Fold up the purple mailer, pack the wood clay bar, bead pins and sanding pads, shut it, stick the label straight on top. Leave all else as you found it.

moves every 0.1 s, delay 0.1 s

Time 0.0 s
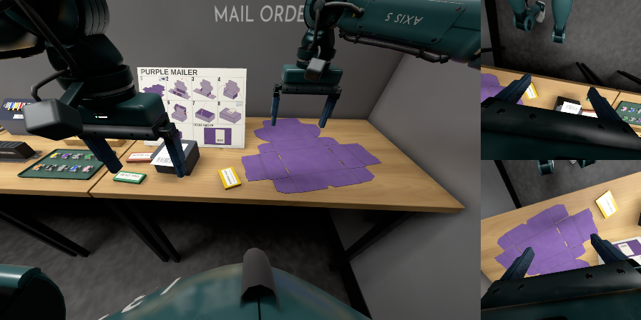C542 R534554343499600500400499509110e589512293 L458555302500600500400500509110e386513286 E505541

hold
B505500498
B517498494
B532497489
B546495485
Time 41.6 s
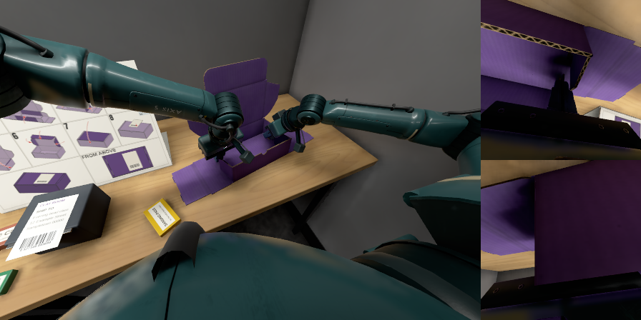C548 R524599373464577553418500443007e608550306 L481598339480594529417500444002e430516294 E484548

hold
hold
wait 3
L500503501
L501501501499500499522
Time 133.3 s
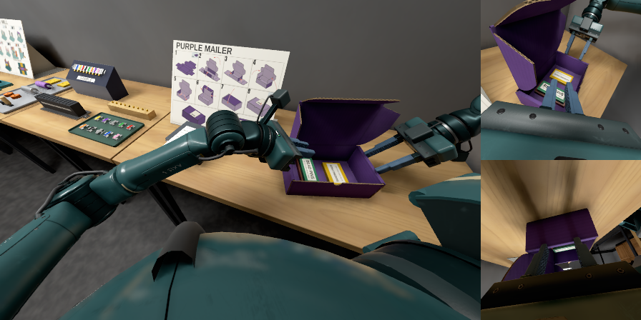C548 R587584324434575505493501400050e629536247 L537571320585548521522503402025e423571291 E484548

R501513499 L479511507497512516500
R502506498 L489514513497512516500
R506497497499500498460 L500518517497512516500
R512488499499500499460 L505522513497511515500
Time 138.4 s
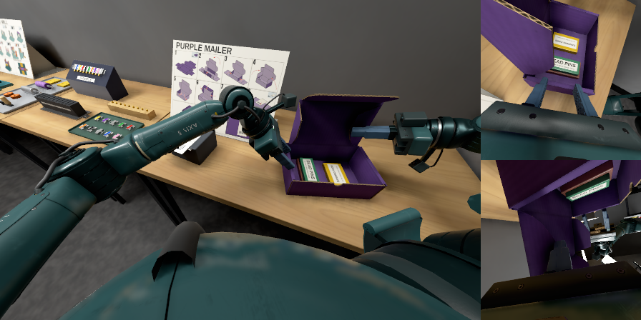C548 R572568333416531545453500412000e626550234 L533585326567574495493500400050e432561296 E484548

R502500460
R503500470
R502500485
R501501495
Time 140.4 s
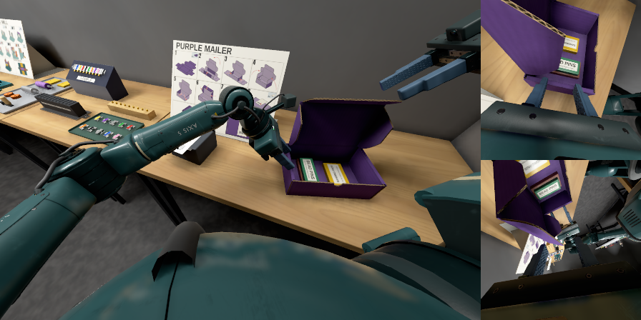C548 R569536331426568498486481403054e627538270 L533585326567574496493500400050e432562296 E484548

R497512536492491492500
R499513527494493493500
R500509516497496496500
hold
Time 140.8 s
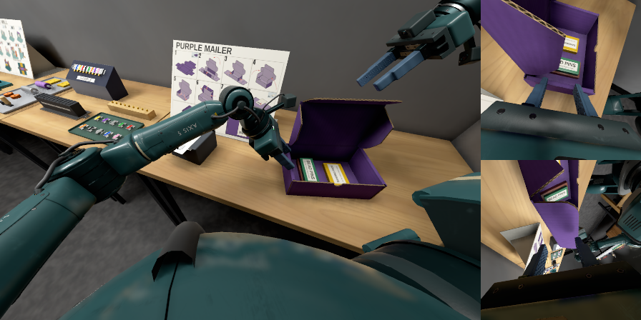C548 R568540342434574484493473404054e620541290 L533585326567574495493500400050e432561296 E484548

hold
hold
hold
R506509499
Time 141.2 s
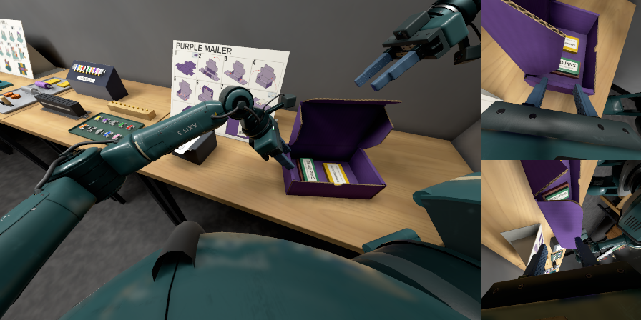C548 R568540342434574484493474404054e620541290 L533585326567574496493500400050e432562296 E484548

R510517495
R507519487
R502515479
R500515476
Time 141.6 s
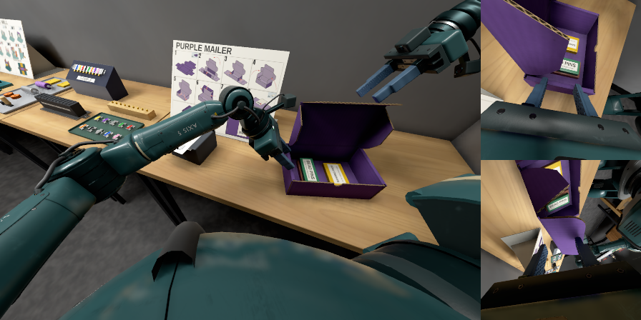C548 R570547337434574485493474404054e624540281 L533585326567574496493500400050e432561296 E484548

R500517477
R500522484
R501525492500500500488
R501523501
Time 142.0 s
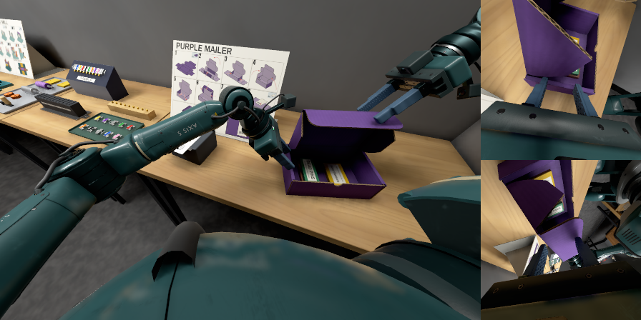C548 R569555329434574485493474404051e627537270 L533585326567575496493500400050e432562296 E484548

R501519506
R501513504
R501508499
R500507493506500499500
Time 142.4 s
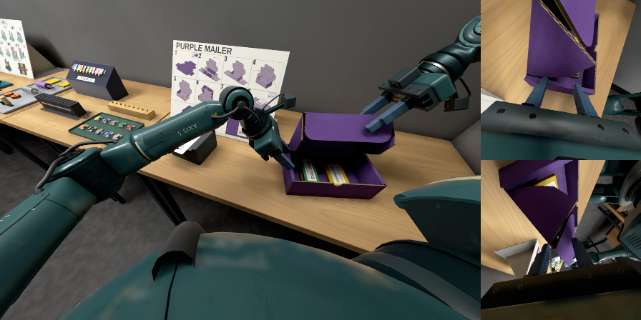C548 R569559330434573485493474404043e628536269 L533585326567575496493500400050e432562296 E484548

R500509489512499498500
R500511487517499498500e504493462
R500513487518500498500
R500514487519500499500
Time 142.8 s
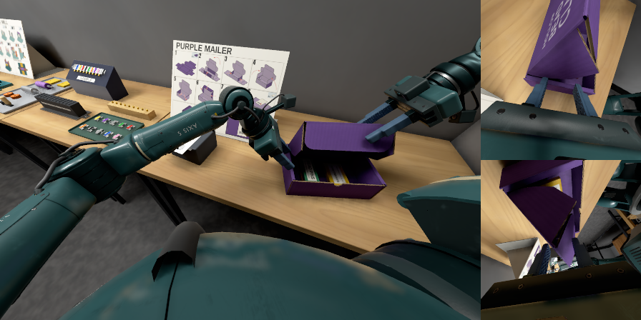C548 R569563324435576502492496400043e629533254 L533585326566575496493500400050e432562296 E484548

R501515488519499498500
R501516489519499498500
R501517490519500498500
R501517492518500498500
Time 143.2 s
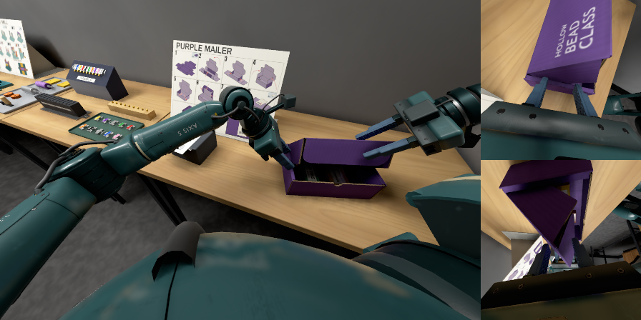C548 R569569319437574523493524403043e627533236 L533585326566575496493500400050e432562296 E484548

R501517493517500498500
R501515495515500499500
R501514497514500499500
R501513498512500499500
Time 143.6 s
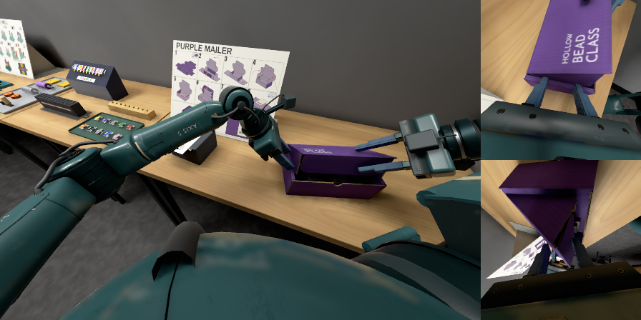C548 R568574316438568540493546411043e623536222 L533585326566575496493500400050e431562296 E484548

R501511499510500499500
R501508500506500499500
L502516500500499503500
hold
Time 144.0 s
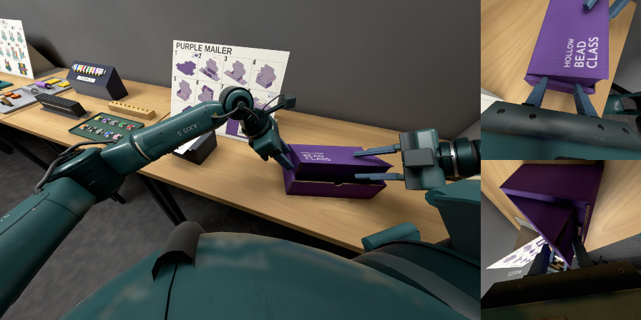C548 R568577315439564547494555417043e621538217 L533585326566575496493500400050e432562296 E484548

R501502502500500500500
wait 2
R501503499501500500500
R500505496502500500500
R500504496498500500500
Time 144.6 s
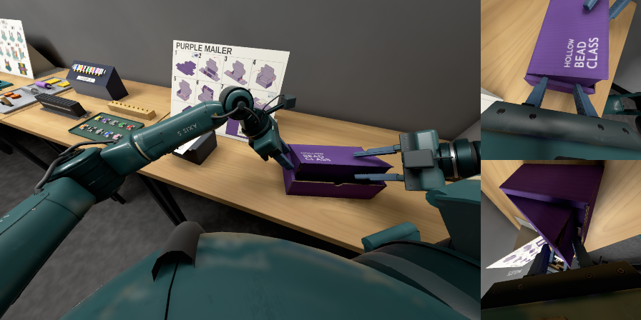C548 R568578315439563548494556418044e620539215 L533585326566575495493500400050e432562296 E484548

R500502497492500500511
R500502498487500501500
R501502496483500501525
R501502495482500502500
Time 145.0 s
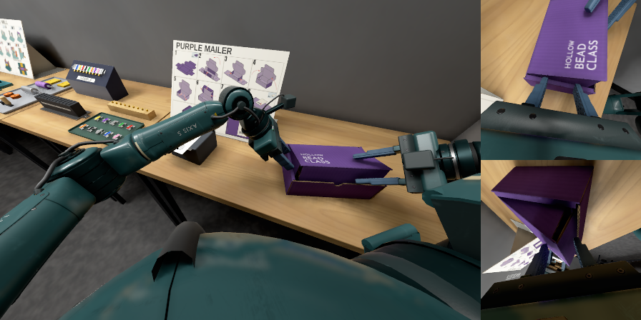C548 R568578313439568540493546411058e622535220 L533585326566575496493500400050e431562296 E484548

R500502494482500502500
R500504494481500501500
R500505494481500501500
R500507496483500501500
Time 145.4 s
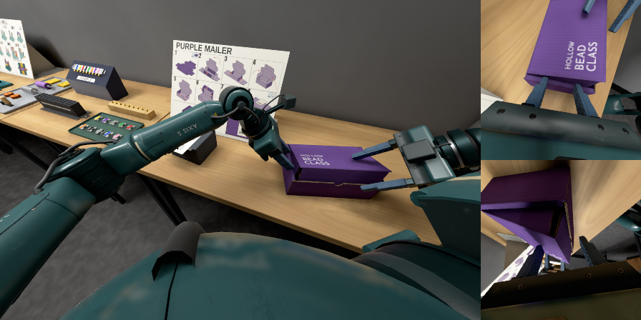C548 R568579310437575521493521402070e625531229 L533585326566575496493500400050e431562296 E484548

R501509498485500501500
R501511499488500501500
R501512500492500501500
R501511500
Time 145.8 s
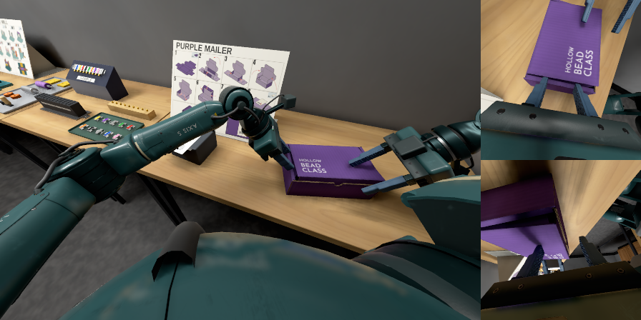C548 R568582309436577506493502400069e627530236 L533585326566575496493500400050e432562296 E484548

R501509501
R501507501
hold
hold
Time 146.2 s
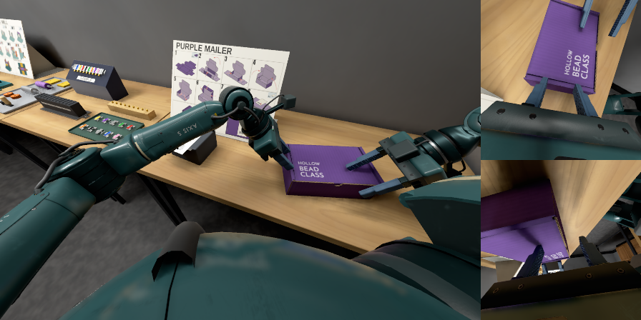C548 R568584309436576505493501400069e627530236 L533585326566575496493500400050e432562296 E484548

R502495502498501499500 L500507500
R504486504498503498500 L496498498500499503480
R505482506496509497500 L489488494498498501500
R505483505495514495465 L483479491496497499500
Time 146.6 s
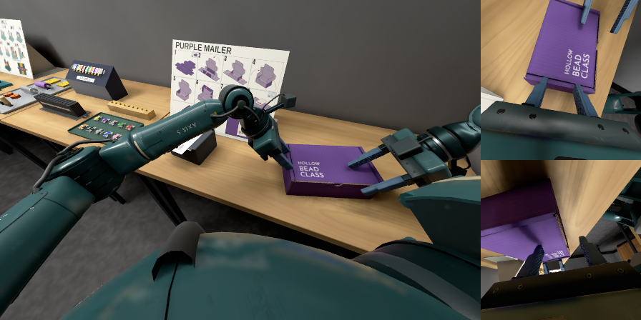C548 R569580309437578506490499401069e626529235 L531584325565576495494499400043e429560295 E484548

R505487506494516494500 L480477490492494497500
R507490508494517494500 L480480491488492495500
R508491509494517495500 L478485492485491494500
R508493510494517495500 L476487494485490494500
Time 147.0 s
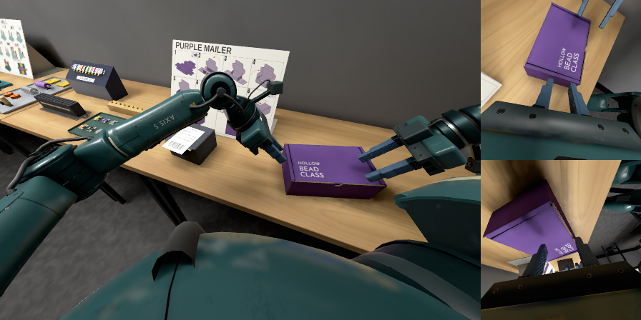C548 R571575312446583512466492406045e625525235 L523575321569572492503486401030e420560293 E484548

R509495511494517494500 L474489496485490494500
R509497512493517494500 L473492497485491494500
R510497512493517494500 L473495499484491494500
R510498512494517494500 L472497501484491494500
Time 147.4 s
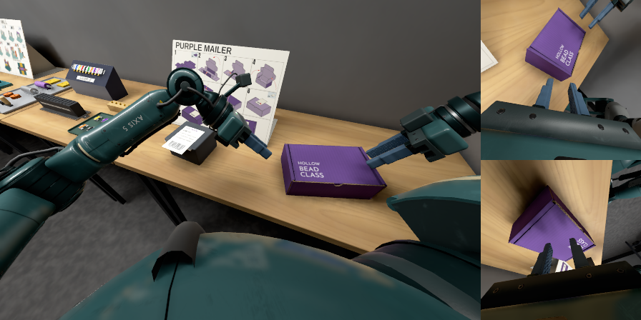C548 R575573317456589516443487419034e625520238 L512571320576563487514464408030e410564288 E484548

R509498512494517494500 L472500502485491494500
R509498512494517494500 L471502503485490494500
R509498512494517494500 L472502503485490494500
R509498512494517494500 L471502503485491494500
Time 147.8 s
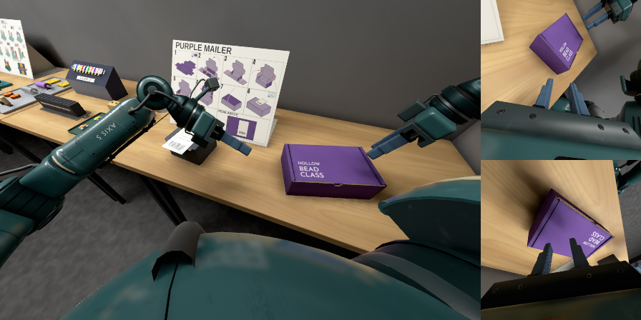C548 R579572322468593517424486437034e625517244 L500571321584553485522443421030e401569281 E484548

R510498512494517495500 L472502504485491494500
R510498512494517495500 L471503504485490494500
R509498512494517494500 L472502504485490494500
R509497512494517494500 L472502503485491494500
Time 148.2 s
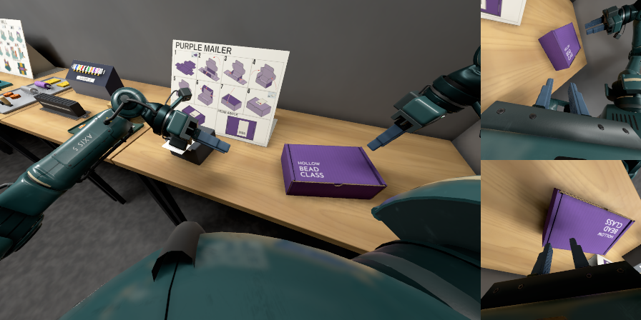C548 R583571327480597514410487459034e624515252 L488571322590542487527425439030e393573273 E484548

R510497512494517494500 L472502504485491493500
R510498511493517494500 L471503504485491494500
R509498511493517494500 L471502504485490494500
R509498512494517494500 L472502503485490494500
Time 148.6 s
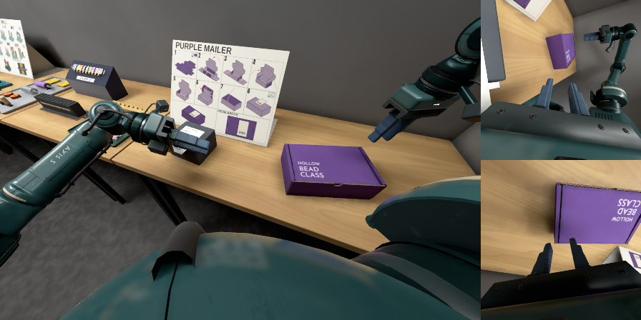C548 R587570332491599508402492483034e624515261 L476572324594532491526412461030e387576265 E484548

R510498512494516494500 L472502503485491494500
R509498510494515495500 L471502503485491494500
R505499506497510497500 L471502504485491494500
R501500502 L472502504486490494500
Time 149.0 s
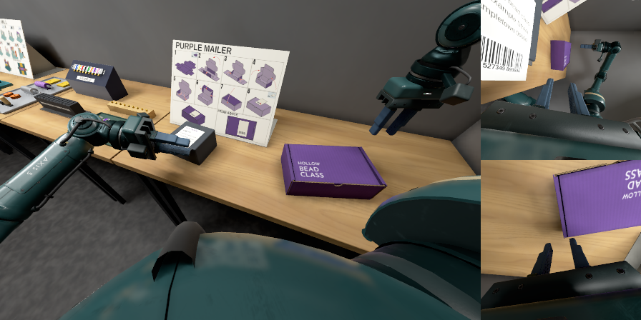C548 R591569336499600500400499506034e623517269 L464573325598522499522403485030e382577257 E484548

L472502503485490494500
L472502503485491494500
L473502504486492494500
L477502503488492495500
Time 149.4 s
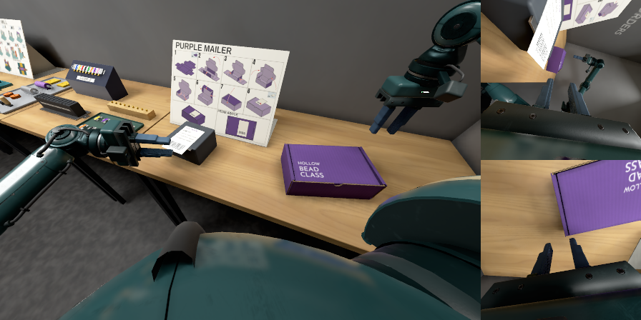C548 R591569336500600500400500508034e623517269 L452573327599514508514401509030e378577250 E484548

L486501502493495497500
hold
hold
hold
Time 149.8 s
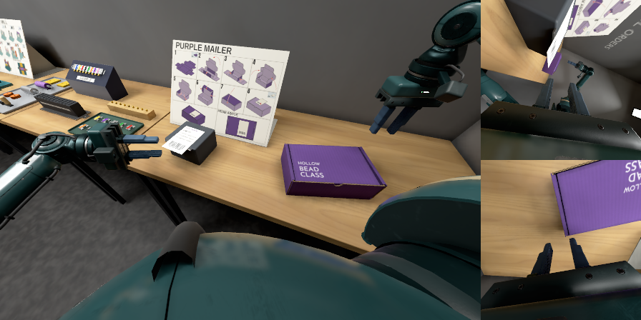C548 R591569336500600500400500507034e623517268 L447574328598512513509402518030e377576248 E484548

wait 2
R500499500 L500500499
R499498500 L499500498
L499500498
hold
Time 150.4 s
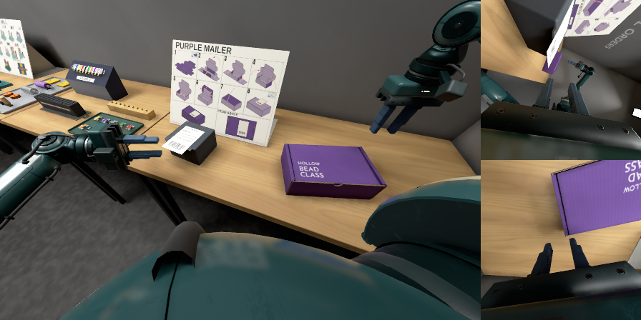C548 R591568336500600501400500507034e623517269 L447574327598512513509402518030e377576247 E484548

hold
L500502501
L501512503
L504523506500501500492
R500500500 L506525510
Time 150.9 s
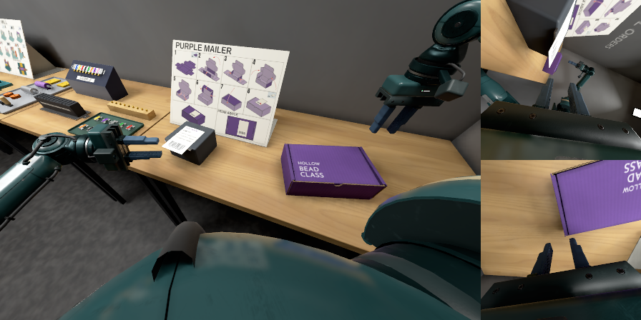C548 R591568336500600500400500507034e623517269 L447577328598512513509402518030e379578248 E484548

L507519514
L508511514
L507504512
L504500508
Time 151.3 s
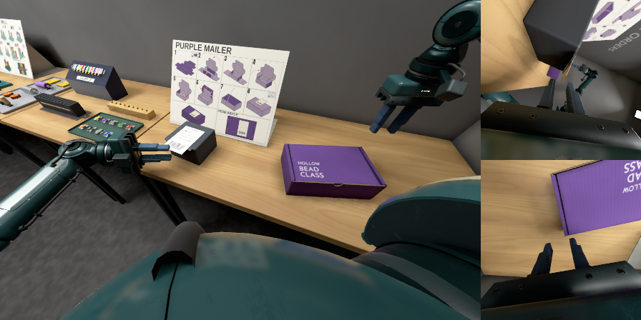C548 R591568336500600500400500507034e623517269 L450584333599511512509402518022e383581253 E484548

hold
L500500500
L500500499500500500478
hold
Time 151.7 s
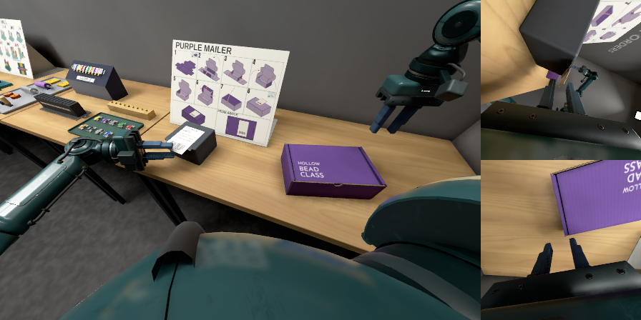C548 R591568336500600500400500507034e623517269 L451584335599512512509402518022e383580254 E484548

L500500500
hold
hold
L500503500499500501500
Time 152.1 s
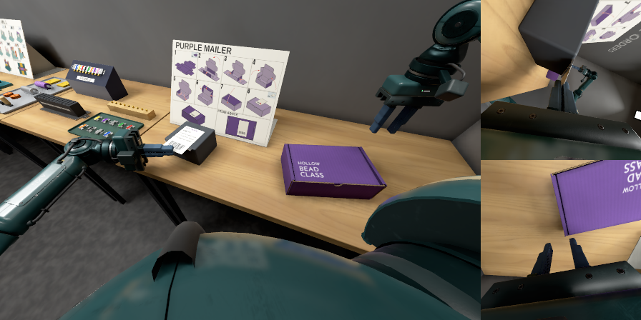C548 R591568336500600501400500507034e623517269 L451583335599511512509402517001e383580254 E484548

hold
Le493489501
Le488479502
L499504500e488475503
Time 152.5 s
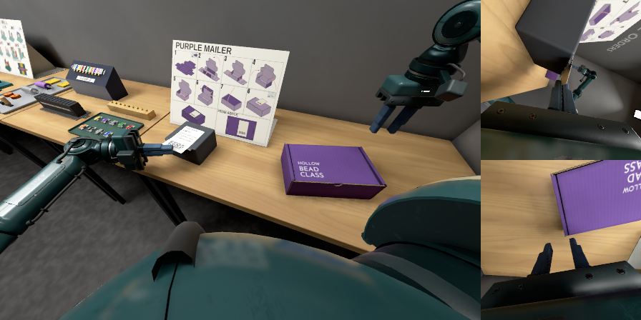C548 R591568336500600501400500507034e623517269 L451582335599510512508402517001e381576255 E484548

Re501503502 Le489476502
Le491476504
L499505500499500502500e492476505
Le493476504
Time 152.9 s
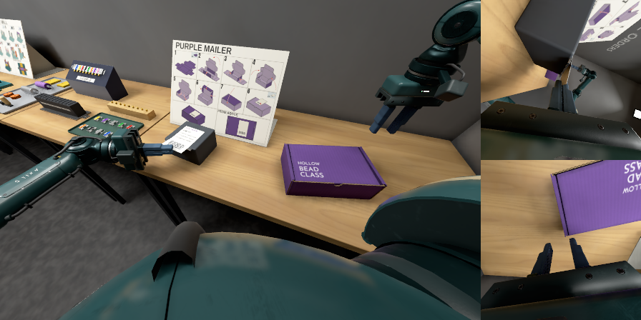C548 R591568336500600500400500507034e624518269 L451582335599510512508402517000e377567256 E484548

Le495476506
Le496476506
Le497476506
Le498477506
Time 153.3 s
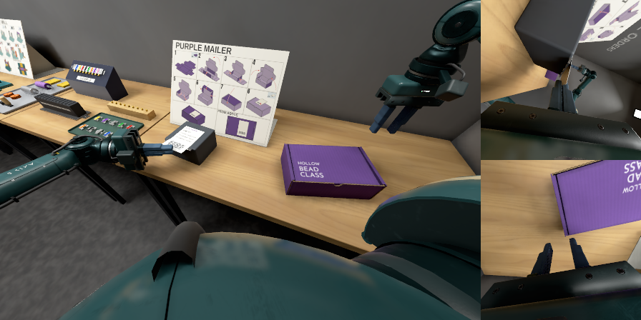C548 R591568336500600501400500507034e624518269 L451582335599510512508402517000e375558259 E484548

Le500476509
L500504500e501476509
Le502476509
L499499500
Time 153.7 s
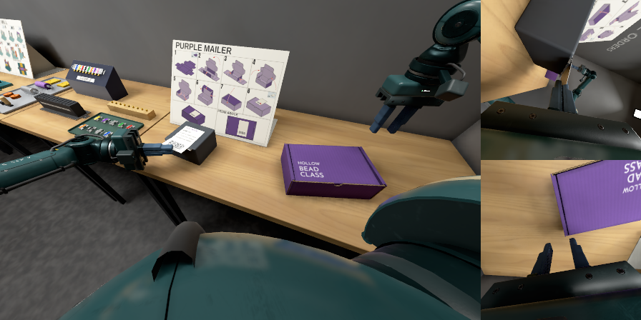C548 R591568336500600501400500507034e624518269 L451582335599510512508402517000e376549262 E484548

L499492500499500502500
L499484499
L499477498
L508472496
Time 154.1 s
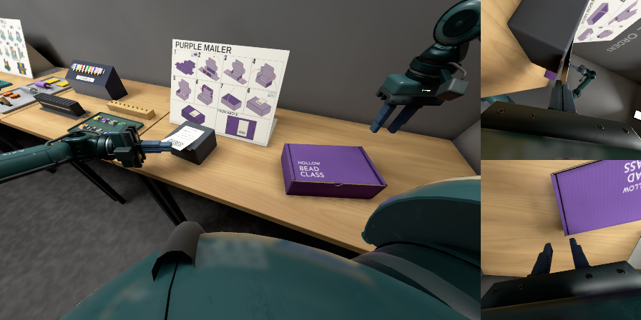C548 R591568336500600500400500507034e624517269 L451578334599511512509402518000e375544260 E484548

L522468494500498500500
L537475491500497500500
L547488490500495500500
L552497491500494500500
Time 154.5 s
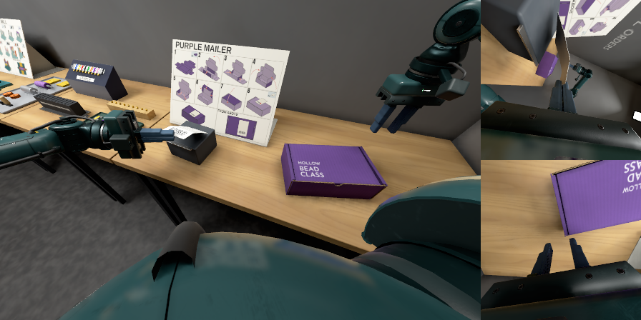C548 R591568336500600500400500507034e624517269 L461567331598512515509402519000e374540259 E484548

L553500491500493500500e506504512
L553500491500493500500e510506516
L553501490500493500500e513511519
L552501491500493500500e517516522
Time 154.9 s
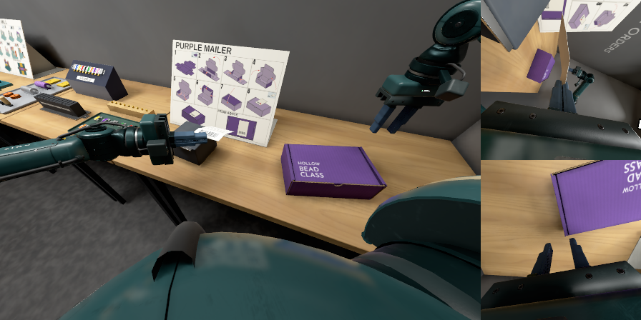C548 R591568336500600500400500507034e624518269 L484567327596512525507402520000e378543266 E484548

L552500491500493500500
L553500491500493500500
L553501491500493500500
L552501491500493500500
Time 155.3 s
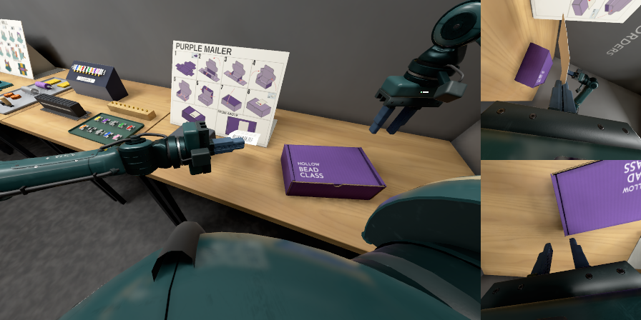C548 R591569336500600500400500507034e624518269 L506568323593512534505402520000e388553276 E484548

L552500491500493500500e540534525
L552500490500493500500e545535523
L552501490500494500500e551530521
L552500491500493500500e555524519
